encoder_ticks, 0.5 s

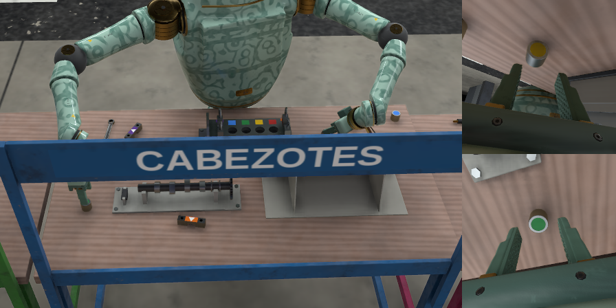R joints 79 78 -83 75 -119 95 -104, 432 -585 71, -1 1 -100, 95 -31 -2, 48. L joints 85 43 -98 85 -99 113 -158, 398 216 62, -61 -23 -76, 34 -94 1, 44. Torso joints 332. Base. Camera 1639 -571 1359, -67 24 -70, 32 95 1
2945,2936,1108,2897,694,3132,864,48,3020,2539,932,3021,921,3339,249,44,332,0,0,2048

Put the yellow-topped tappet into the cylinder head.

2936,2932,1107,2881,699,3117,858,48,3019,2540,931,3020,921,3339,248,44,332,0,0,2048
